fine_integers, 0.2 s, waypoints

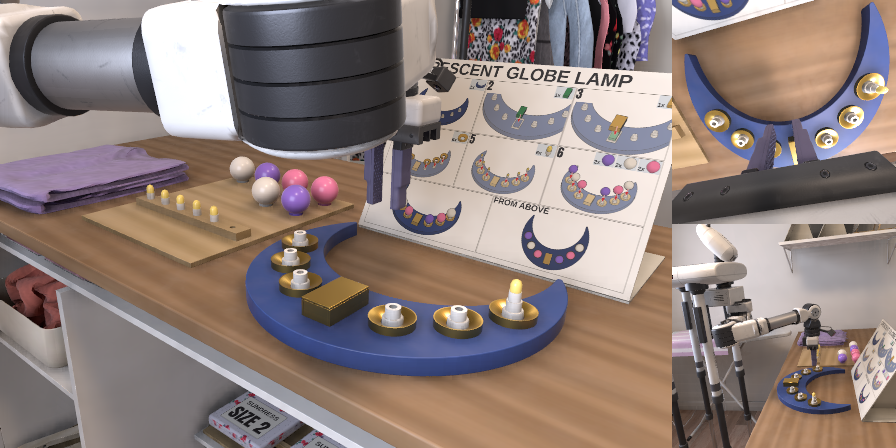R 628 -177 127, 0 -1 -100, 3 -100 1, 24. Base. Camera 72 -578 337, 71 61 -34, 66 -75 1
62799,-17716,12732,31356,411,18,2399,0,0,0

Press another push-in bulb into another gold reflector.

62613,-12285,12732,31409,429,20,2399,8,-5,1
